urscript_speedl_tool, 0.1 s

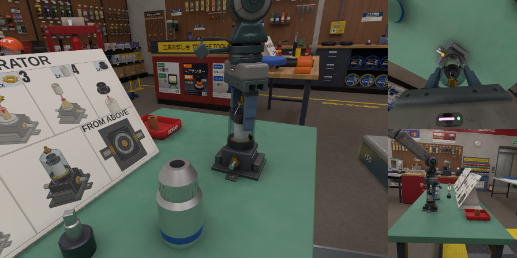R 98 169 459, 0 100 0, -21 0 98, 57. Camera 1085, -1 38 93, 100 3 0

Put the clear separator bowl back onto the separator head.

speedl(in_tool([0.000, 0.001, 0.010, 0.00, 0.00, 0.00]), a=5)
rq_move(93)
